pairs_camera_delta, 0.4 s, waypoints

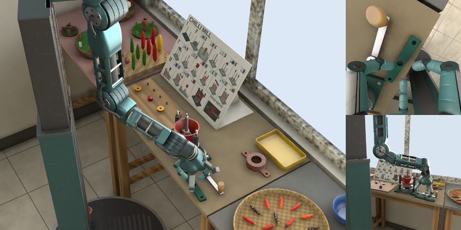R 69 240 2031, 0 73 68, -90 29 -32, 43, tips 0 -31 138, 26 15 137, -25 14 136. Base. Camera 1590, 0 -73 -68

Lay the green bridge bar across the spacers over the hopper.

position x=-1 y=+7 z=+7 rotation rx=+0.0 ry=+0.4 rz=+0.3 grip=+5 thumb thumb_x=+0 thumb_y=-1 thumb_z=-1 index index_x=+2 index_y=+1 index_z=+0 middle middle_x=-3 middle_y=+2 middle_z=+1
